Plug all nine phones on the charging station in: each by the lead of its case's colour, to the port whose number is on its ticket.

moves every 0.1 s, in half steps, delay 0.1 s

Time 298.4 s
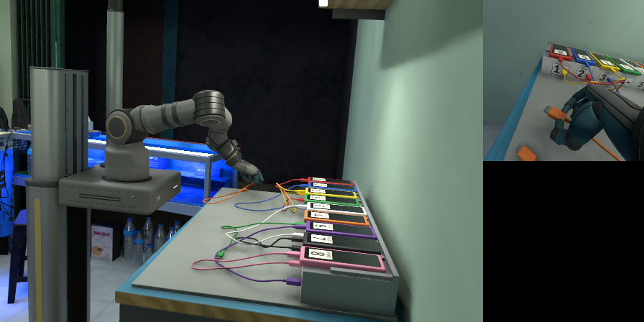C510 R519585639528586542581502441005t515526590i515550592m506537555e478516561

R514462380500554500500t501505499i501494498m500501499e470472450
R517482372499556498500t501506498i501494497m500501499e473484453
R517494368497558499500t501507497i501493496e474490455
R519500367497556499500t500508497m500500499e473496453
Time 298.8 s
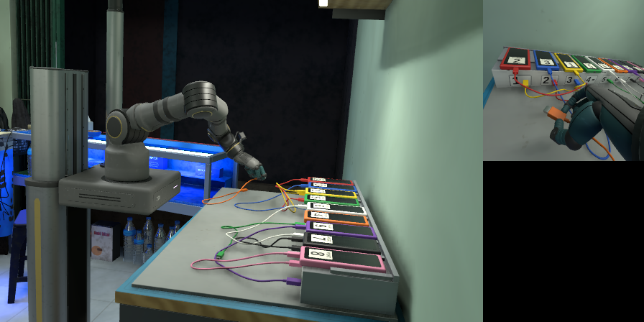C510 R522580617540586530558502418006t515526590i515550592m506538554e473512551

R519500367497558499500t501508497i502492496
R519500367497556499500m500500499
R517500368497558499500t501507497i501493496
R517502368498556501500e474504464
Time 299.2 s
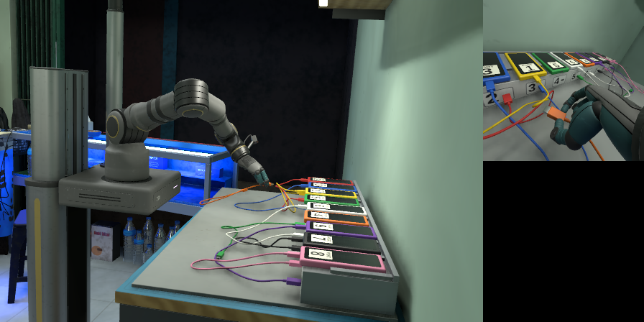C510 R526580593548586514526501404005t515526590i516550592m506538553e468511544

R518510370498556501500t501505498i500495497e480512467
R520524373498556501500t500504499i500496498e489522472
R529544393497552499500m500500501
R541564419497542499500i501496498
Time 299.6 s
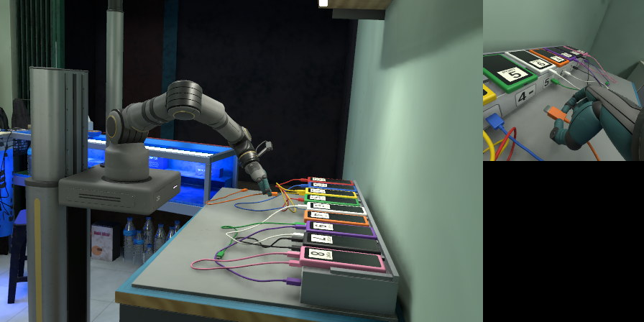C510 R529584571550587496492500400006t515526591i515550592m506538553e465514539

R553564448499528498500t500505498i501495497
R557546471500514500500t500506498i501494497
R544524486
Rt501507497i502493496m500500499
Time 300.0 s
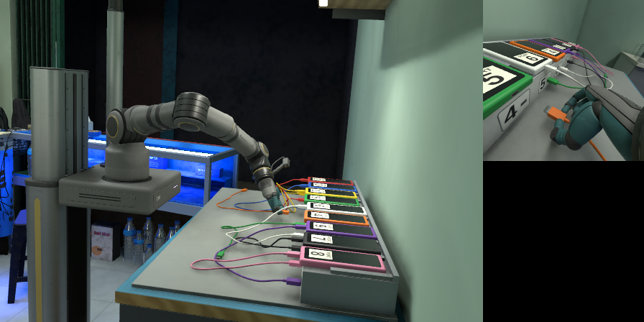C510 R539593563549587490480500402006t515526591i515550592m506538554e470521543

hold
Rt501505498i501495497
Rt500504499i500496498
Rm500500501
